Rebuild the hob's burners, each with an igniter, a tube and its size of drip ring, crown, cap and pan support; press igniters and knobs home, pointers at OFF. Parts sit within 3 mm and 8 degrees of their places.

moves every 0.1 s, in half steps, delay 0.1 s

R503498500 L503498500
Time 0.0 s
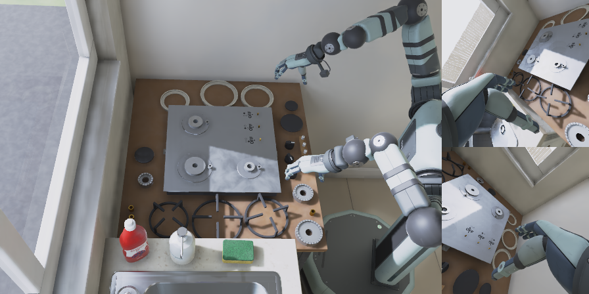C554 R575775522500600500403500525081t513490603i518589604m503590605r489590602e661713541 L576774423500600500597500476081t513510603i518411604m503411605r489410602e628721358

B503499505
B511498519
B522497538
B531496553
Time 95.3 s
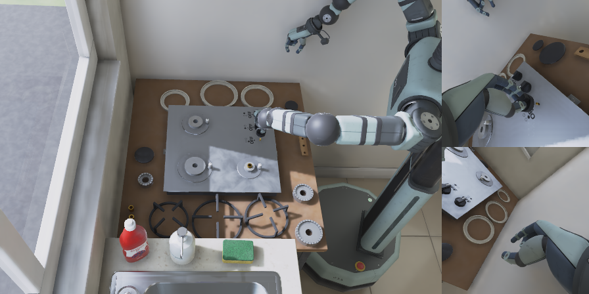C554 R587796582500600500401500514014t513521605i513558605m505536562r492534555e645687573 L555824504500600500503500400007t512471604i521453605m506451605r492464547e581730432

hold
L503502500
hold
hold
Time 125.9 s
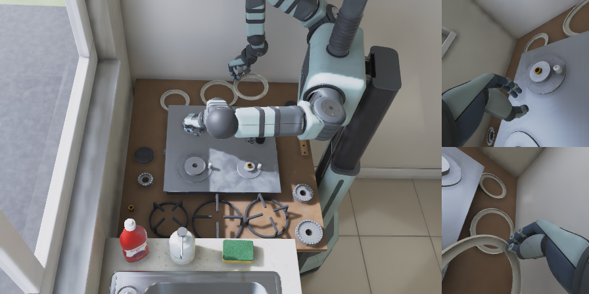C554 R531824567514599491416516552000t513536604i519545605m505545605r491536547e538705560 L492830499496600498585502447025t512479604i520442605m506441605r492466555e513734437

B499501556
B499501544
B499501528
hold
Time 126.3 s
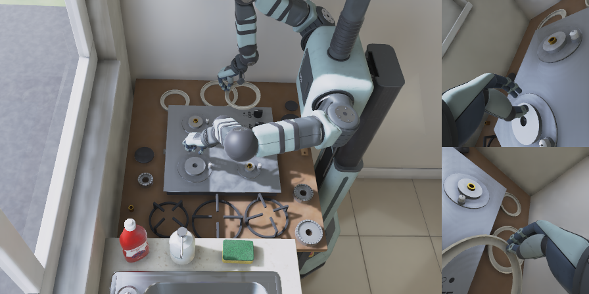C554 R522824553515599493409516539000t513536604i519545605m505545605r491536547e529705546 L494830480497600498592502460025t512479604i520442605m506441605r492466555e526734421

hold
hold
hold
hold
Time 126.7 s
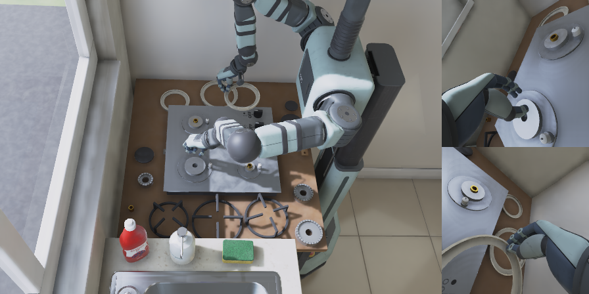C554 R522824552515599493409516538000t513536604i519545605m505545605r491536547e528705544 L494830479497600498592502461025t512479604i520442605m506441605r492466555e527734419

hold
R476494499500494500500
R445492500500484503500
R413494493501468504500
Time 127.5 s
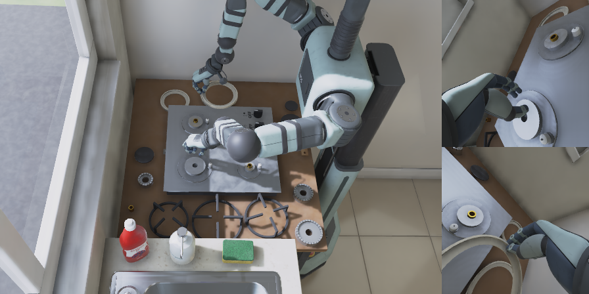C554 R495823547512599499401512501000t513536604i519545605m505545605r491536547e529704554 L494830479497600498592502461025t512479604i520442605m506441605r492466555e527734419

R429496401498436510500
R451498387496442508500
R472500387498452507500
R488506408497468505500
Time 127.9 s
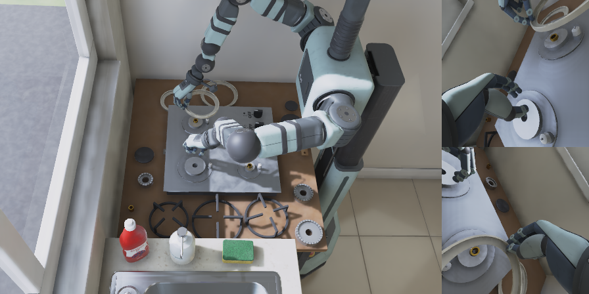C554 R481823525506600502409506458000t513536604i519545605m505545605r491536547e526709550 L494830479497600498592502461025t512479604i520442605m506441605r492466555e527734419

R497510437497482503500t506541469m498478484r500501500
R501512467
R501510492
R503506500
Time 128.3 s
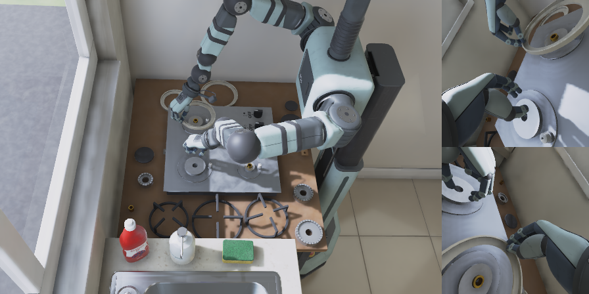C554 R479826514504600501415504447000t513536604i519545605m505545605r491536547e524713543 L494830479497600498592502461025t512479604i520442605m506441605r492466555e527734419

R503504503
hold
hold
hold
R498510504500500497500
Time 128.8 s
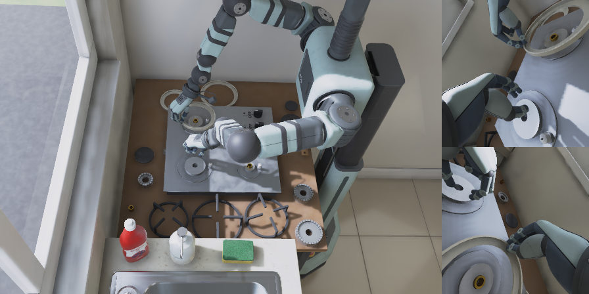C554 R479827514504600501415504448000t513536604i519545605m505545605r491537547e524714543 L494830479497600498592502461025t512479604i520442605m506441605r492466555e527734419

R495524507498500494500
R496536508
R500538506
R501530502
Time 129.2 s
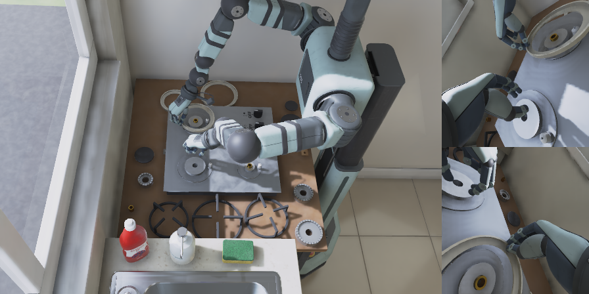C554 R478831515507600500415506447000t513536604i519545605m505545605r491537547e522719544 L494830479497600498592502461025t512479604i520442605m506441605r492466555e527734419

R503518500
R503508500
hold
hold
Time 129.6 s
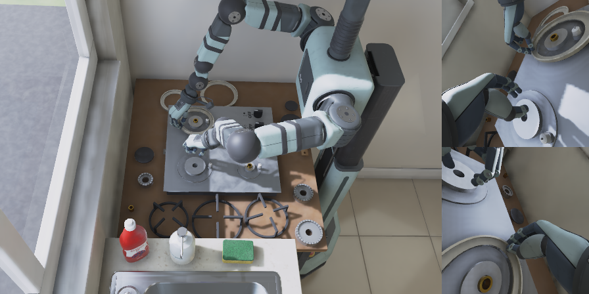C554 R478836515507600500415506447000t513536604i519545605m505545605r491537547e521723544 L494830479497600498592502461025t512479604i520442605m506441605r492466555e527734419

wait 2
R503504500
R503508500
R501508502
R500508500
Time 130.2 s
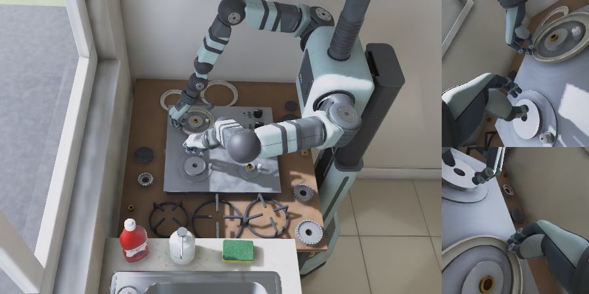C554 R478837515507600500415506447000t513536604i519545605m505545605r491537547e521724544 L494830479497600498592502461025t512479604i520442605m506441605r492466555e527734419

R499508498
R499508498
R499506498
R503506500
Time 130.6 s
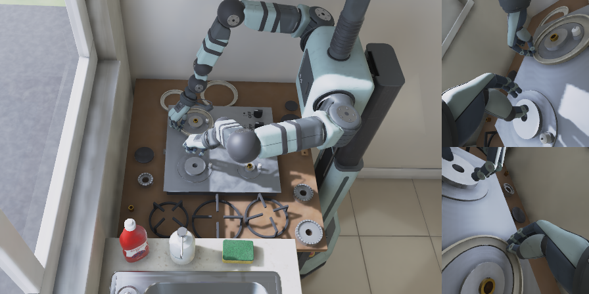C554 R478839515507600500415506447000t513536604i519545605m505545605r491537547e520726544 L494830479497600498592502461025t512479604i520442605m506441605r492466555e527734419

hold
hold
R504500502
hold
hold
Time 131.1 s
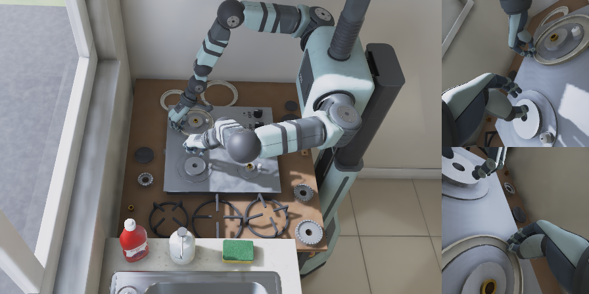C554 R478840515507600500415506447000t513536604i519545605m505545605r491537547e520727544 L494830479497600498592502461025t512479604i520442605m506441605r492466555e527734419

R503502500t504533480i496482491m498482488 L493482480500494500500
Rt501512495i499494498m499493497 L484462456502484499500
Rt500499500i500501500m500501500 L476442434503472497500
L472434424503464495500
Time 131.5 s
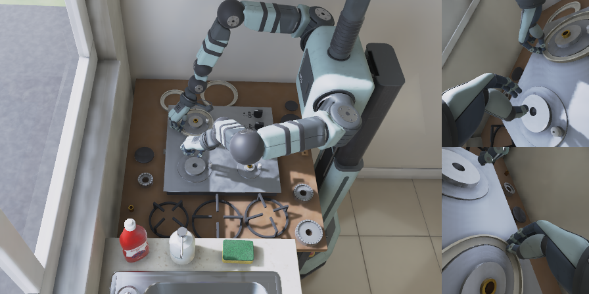C554 R478840515507600500415506447000t513536604i520546606m505545605r491537547e520727544 L492825473498600498595502468025t512479604i520442605m506441605r492466555e529731416

R503500500t500499500 L476442434503470497500
R503498500i500501500m500500499 L481460453502482499500
R501486502t500498500i500503500m500502500 L493480477
R500474506t500492500i500507500m500507500r500499502 L499492493
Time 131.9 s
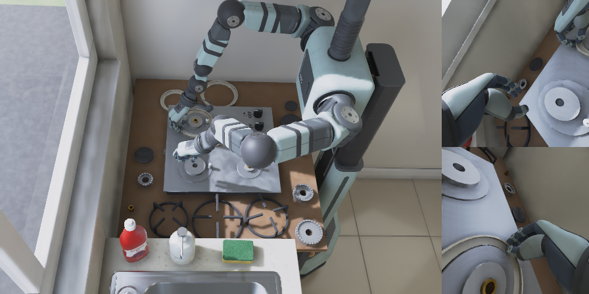C554 R478840515507600500415506447001t513534604i520547606m505547605r491537547e520727544 L487814460500600501599500487025t512479604i520442605m506441605r492466555e535723408

R489468525500502500500t500491500m500508500r500499504
R476470549502506499500t500493500i500504500m500505500
R458480580503512497500t500497500i500501500m500501500r500499505
R446492603505516496500i500499500r501499504
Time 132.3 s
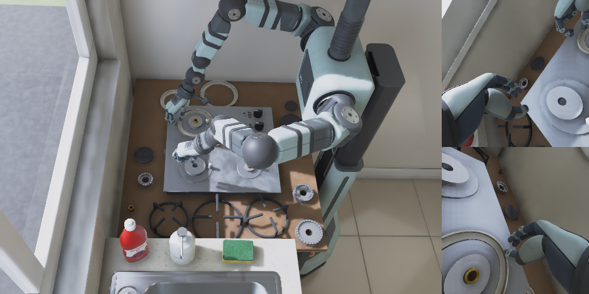C554 R474834521507600501414507450016t513526604i520553605m505554605r491536550e521722547 L487814460500600500599500486025t512479604i520442605m506441605r492466555e535722407

R440498614506520495500r501499504
R438502616506522495500t500501500
R443520606506520495500r500499502
R455538589503516495500
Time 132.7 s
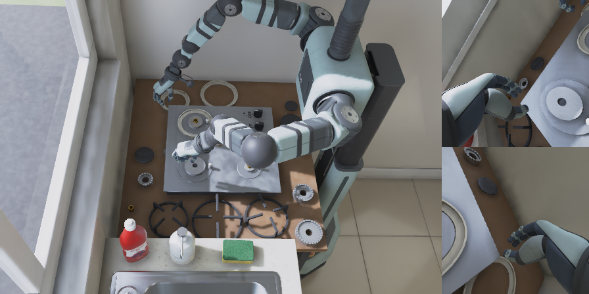C554 R461834545512599503408512464015t513526604i520552605m505553605r492534555e520726557 L487814460500600500599500486025t512479604i520442605m506441605r492466555e535722407

R473550557503512497500
R488548526
R498534507500502500500
R502518499
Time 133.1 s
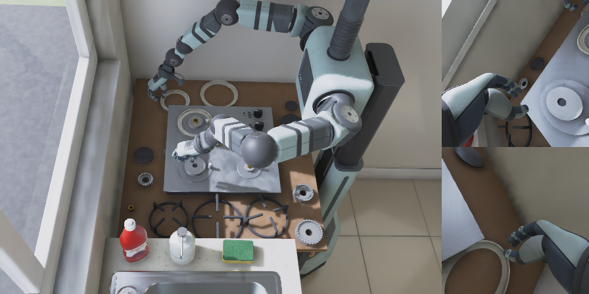C554 R455844556514599504406515470014t513526604i520552605m505553605r492534555e519739562 L487814460500600500599500486025t512479604i520442605m506441605r492466555e535722407

R503506497
R503502497501500502500
hold
hold
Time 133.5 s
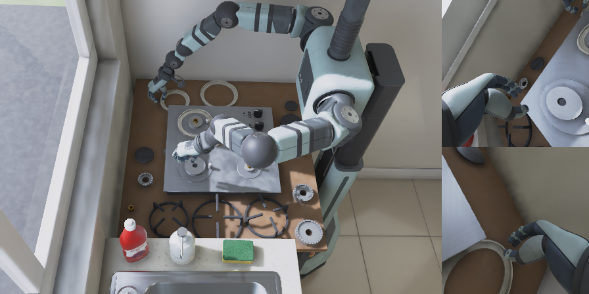C554 R455846556514599504406515471014t513526604i520552605m505553605r492534555e519742562 L487814460500600500599500486025t512479604i520442605m506441605r492466555e535722407

hold
R506510500
R508520501
R507526499
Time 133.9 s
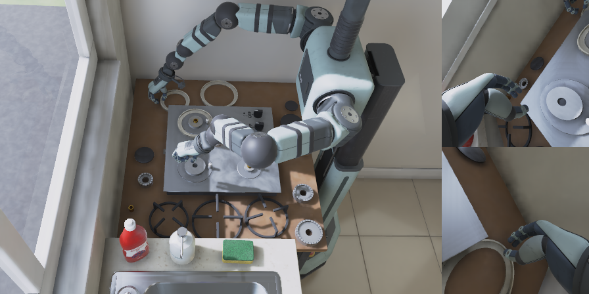C554 R456848556514599504406515471014t513526604i520552605m505553605r492534555e519743562 L487814460500600500599500486025t512479604i520442605m506441605r492466555e535722407

R503522500
R503512500
hold
hold
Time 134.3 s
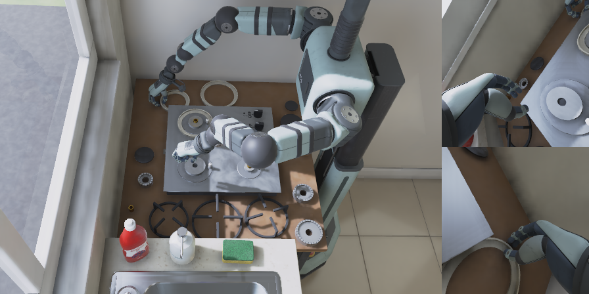C554 R456851556514599504405514471013t513526604i520551605m505553605r492534555e519747561 L487814460500600500599500486025t512479604i520442605m506441605r492466555e535722407

Rt500503500i500497500m500497500
Rt500504500i500496500m500495500
Rt500504500i500495500
Rt500504500i500495500m500495500
Rt500504500i500495500m500495500
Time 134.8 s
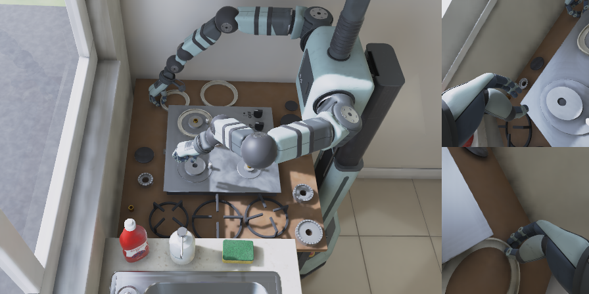C554 R456851556514599504405514471006t513530604i520548605m505548605r492534555e519747561 L487814460500600500599500486025t512479604i520442605m506441605r492466555e535722407

Rt500504500i500495500m500495500
Rt500505500i500496500m500495500
Rt500505500i500500499m500500499
Rt502517493i498491496m499492496r500500499
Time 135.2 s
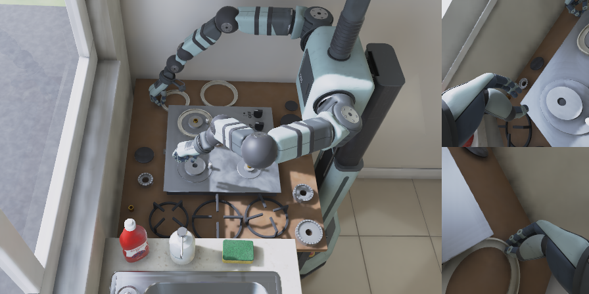C554 R456851556514599504405515471000t513532605i520545606m505544606r492534555e519747561 L487814460500600500599500486025t512479604i520442605m506441605r492466555e535722407

Rt504532481i495483491m498485490r500500497
Rt507541469i494477487m498479486
Rt507539471i493478487m498480486
Ri493478487m497479485r500500498
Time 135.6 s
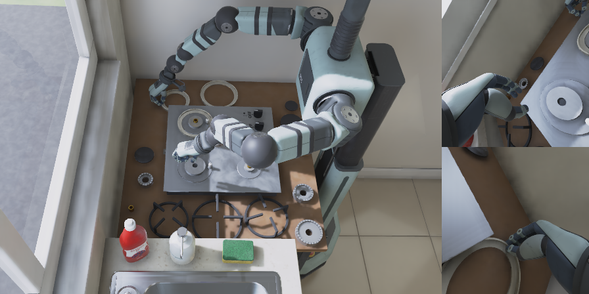C554 R456851556514599504405515471000t513535604i520543605m505544605r492534553e519747561 L487814460500600500599500486025t512479604i520442605m506441605r492466555e535722407

Rr500500498
Rr500500498
hold
Rr500500498
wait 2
Rr500501498
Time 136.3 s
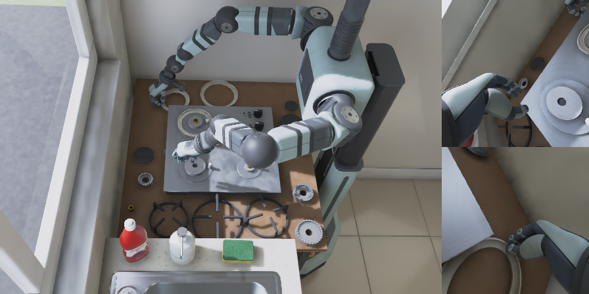C554 R456851556514599504405514471000t513535604i520543605m505544605r492534549e519747561 L487814460500600500599500486025t512479604i520442605m506441605r492466555e535722407

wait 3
Rr500501499
hold
hold
R503484500
R503468500
R503458500
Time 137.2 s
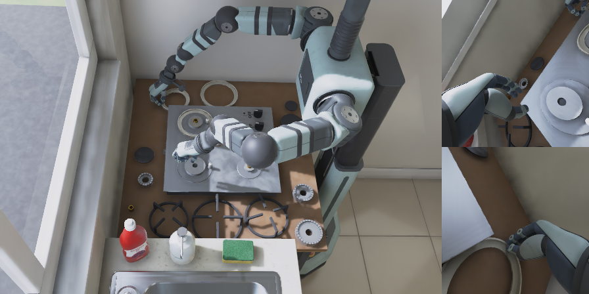C554 R456851556514599504406515471000t513536604i520543605m505544605r492535547e519746561 L487814460500600500599500486025t512479604i520442605m506441605r492466555e535722407

R506460500
R503474500
hold
hold
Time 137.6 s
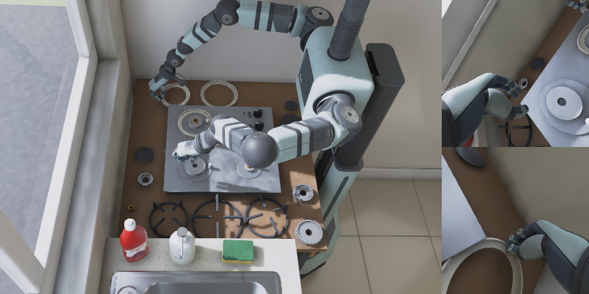C554 R456843556514599504405514471000t513535604i520543605m505543605r492535547e519739562 L487814460500600500599500486025t512479604i520442605m506441605r492466555e535722407

R503470500
R505438496
R519412482500494500500
R539408462500488500500
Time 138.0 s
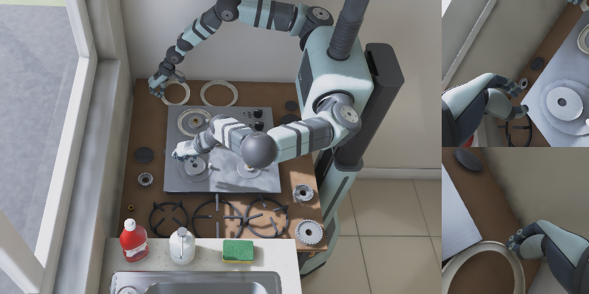C554 R456837556514599504405514471000t512539602i519539604m505542604r492535547e520733562 L487814460500600500599500486025t512479604i520442605m506441605r492466555e535722407

R559434434500484503500t508536473i495484491m498480487r500501500
R578466410498480504500
R588488399498478504500i495484490
R589496398498476504500m498480486
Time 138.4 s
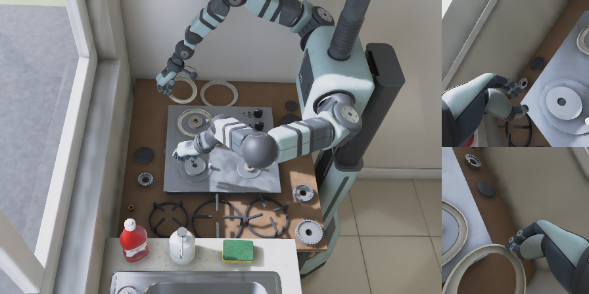C554 R468824543511599505409512460000t512539602i519537603m505542604r492536547e523715556 L487814460500600500599500486025t512479604i520442605m506441605r492466555e535722407

R592498398495474504500
R592498401495474504500
R590496399495474504500
R590498399497472505500
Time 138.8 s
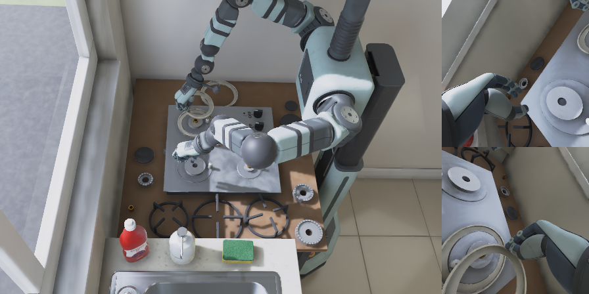C554 R486823521507600504417508444000t511539602i518536603m505542604r492536547e526708545 L487814460500600500599500486025t512479604i520442605m506441605r492466555e535722407

R590498399495472504500
R589498401495472504500e504504468
R589496401495474504500e497512487
R589496404495474504500e494520490
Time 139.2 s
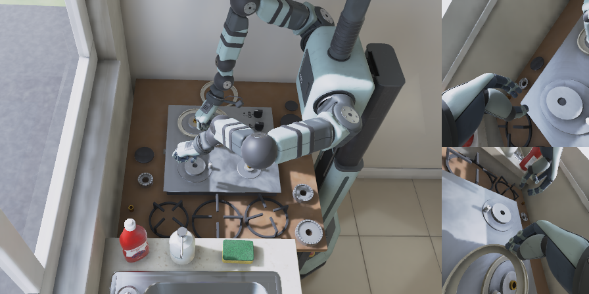C554 R505823499502600503431504428000t511539602i518536603m505542604r492536547e529707534 L487814460500600500599500486025t512479604i520442605m506441605r492466555e535722407

R589496404494476502500e493528480
R587496402494478502500e487538482
R587498402496480501500e483554483
R578498413497484503500e488554476
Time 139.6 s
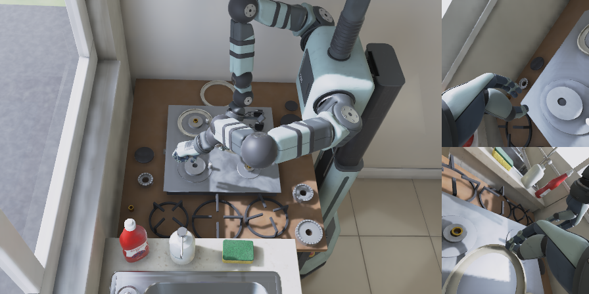C554 R524823477500600499445499417000t511539602i518536603m505542604r492536547e527712531 L487814460500600500599500486025t512479604i520442605m506441605r492466555e535722407

R562502431497490503500e492552472 L501498502
R545510451498494501500e493550477
R525512476e494540490
R509510495e493528504
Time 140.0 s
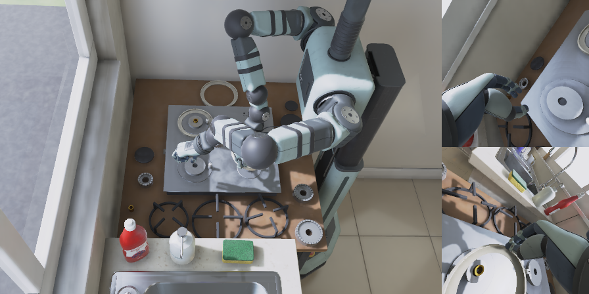C554 R537824462499600498452498412000t511539602i518536603m505542604r492536547e525724525 L487814460500600500599500486025t512479604i520442605m506441605r492466555e535722407

R501506502e490524513
R500504503i495484490e490522516
Re495510510
hold
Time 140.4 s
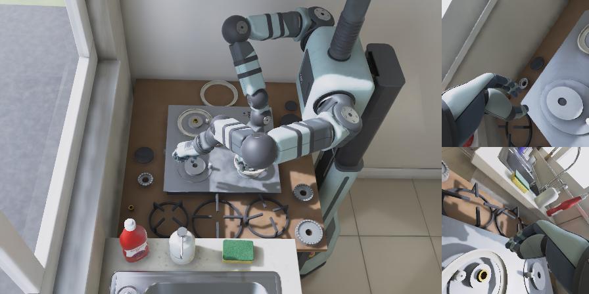C554 R538826461499600498453498412000t512542602i519537603m505540603r492536547e524729527 L487814460500600500599500486025t512479604i520442605m506441605r492466555e535722407

hold
hold
hold
R503500503t507531477i495484491m498483489r500500499
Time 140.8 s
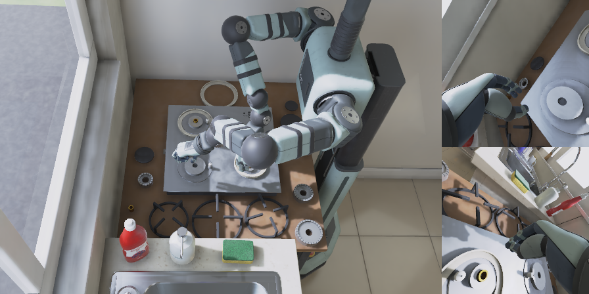C554 R538826461499600498453498412000t512542601i519537604m505540603r492536547e524729527 L487814460500600500599500486025t512479604i520442605m506441605r492466555e535722407

R502500506t504525483i497488494m498487492r500501498
Rt502518489i498492496m498490495
Rt501512493i500495498m498494497
Rt500504497i503499500m498498500r499501498
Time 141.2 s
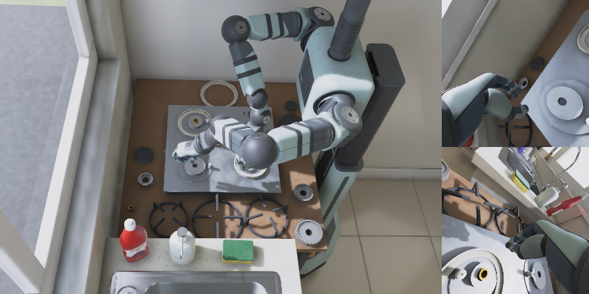C554 R538826461499600498453498412000t512541602i517539604m506540604r492537545e524729527 L487814460500600500599500486025t512479604i520442605m506441605r492466555e535722407

Rt500497499i506503501m498501501r499501499
R504504502t500495500i503504501m501502501r499500500
R505516503t499491501i502508502m500506502r500498504
R507524505t499487502i502513504m500511502r501499506
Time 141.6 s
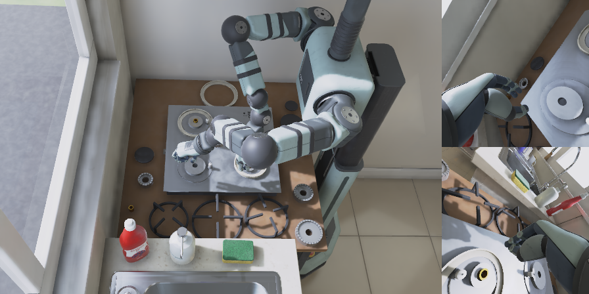C554 R538826461499600498453498412000t512539601i521539604m503542605r491537545e524729527 L487814460500600500599500486025t512479604i520442605m506441605r492466555e535722407

R507526505t499487502i502515503m500512501r501498507e494534505
R505524503t500491501i501512502m501508500e492538512
R504518505t501496501i500509501r500499505e495530515
R504510505i500507500r500499504e495520510
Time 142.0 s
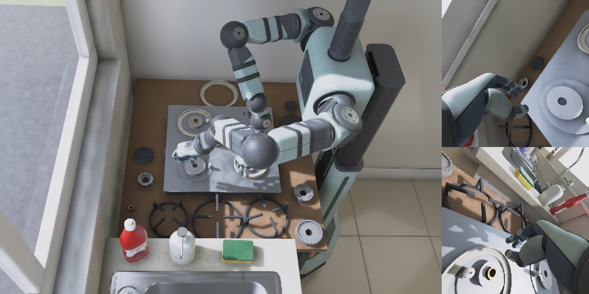C554 R539832462499600498453498412013t510526603i522549607m503553607r492535552e523736527 L487814460500600500599500486025t512479604i520442605m506441605r492466555e535722407

Rt501500501i500505500m501500500
R503500500i500504499m501499499
hold
Rt501501500i500503499
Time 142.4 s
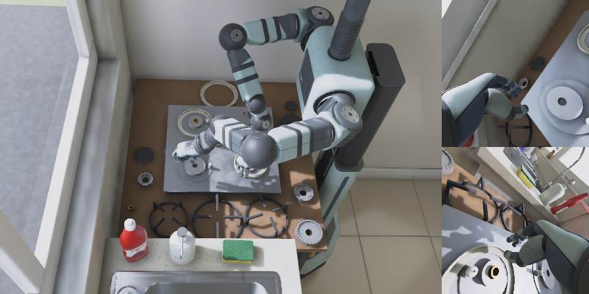C554 R539833462499600498453498412016t511525604i521553608m504554606r492534555e522738528 L487814460500600500599500486025t512479604i520442605m506441605r492466555e535722407

Rt501501501i499499498
hold
R501504502
R502516499
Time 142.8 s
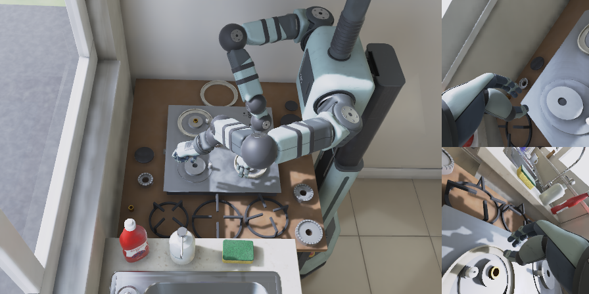C554 R539834462499600498453498412015t512525605i520553606m505553606r492534555e522738528 L487814460500600500599500486025t512479604i520442605m506441605r492466555e535722407

R502524499
R503522500
R503516500
R502508499
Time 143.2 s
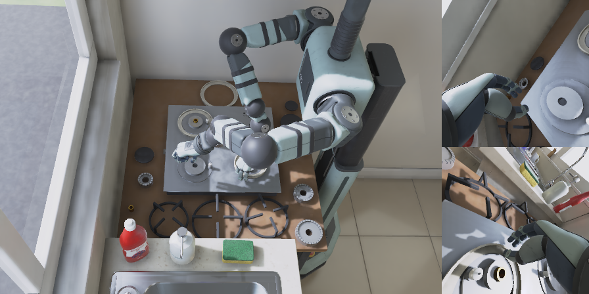C554 R539838462499600498453498412015t512526605i520552605m505553606r492534555e522742527 L487814460500600500599500486025t512479604i520442605m506441605r492466555e535722407

R500500494e497508503
R499498493e500512506
R497498490e500514506
R497498490e499518508
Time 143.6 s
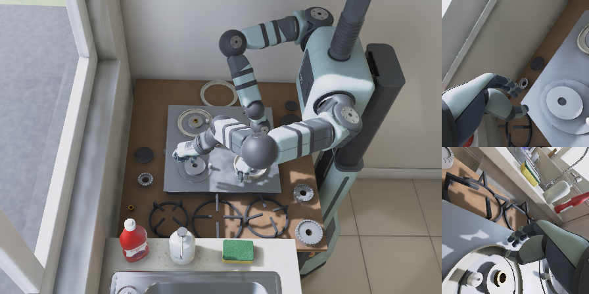C554 R539839460499600498453498412015t512526605i520552605m505553606r492534555e522744527 L487814460500600500599500486025t512479604i520442605m506441605r492466555e535722407

R498498488
R498500491
R499500493
R500500494
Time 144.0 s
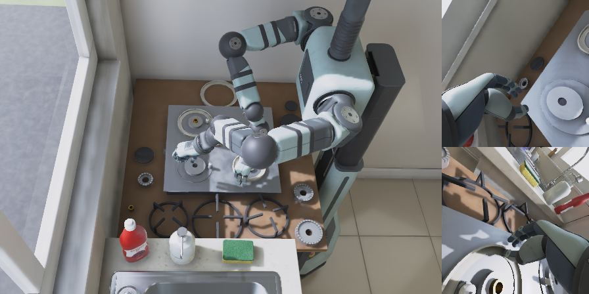C554 R538839458499600498453498412015t512526605i520552605m505553606r492534555e523746528 L487814460500600500599500486025t512479604i520442605m506441605r492466555e535722407

hold
R503500500
R503502503
R503504503
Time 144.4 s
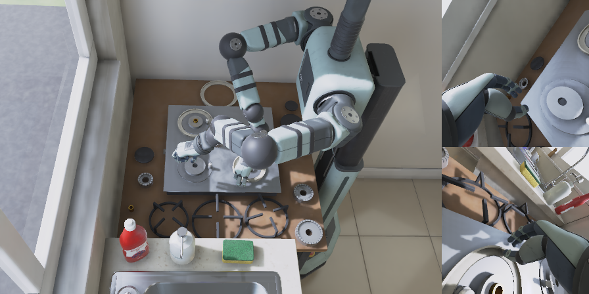C554 R538839457499600498453498412015t512526605i520552605m505553606r492534555e523746527 L487814460500600500599500486025t512479604i520442605m506441605r492466555e535722407

R502504506
hold
R504496507
R504488507
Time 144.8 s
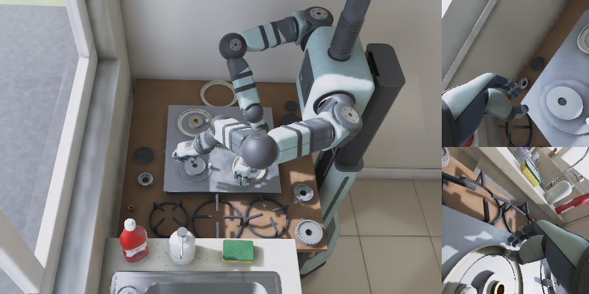C554 R538840457499600498453498412014t512526605i520552605m505553606r492534555e523747527 L487814460500600500599500486025t512479604i520442605m506441605r492466555e535722407

R502480506
R503476503
R501478502
R501488502
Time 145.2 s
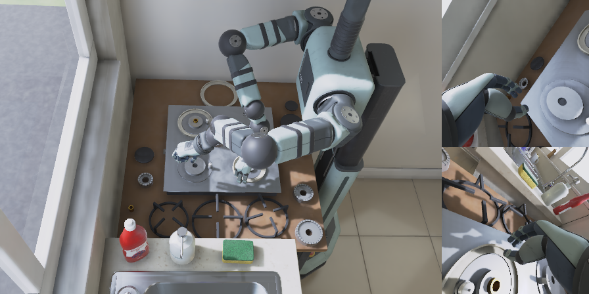C554 R538836458499600498453498412014t512526605i520552605m505553606r492534555e522744528 L487814460500600500599500486025t512479604i520442605m506441605r492466555e535722407

hold
hold
R503486503 L481510503500502500500t500505500i499495500m500496500
R501476504 L457522502500508500500t500509500i499492500m500492500e488528508
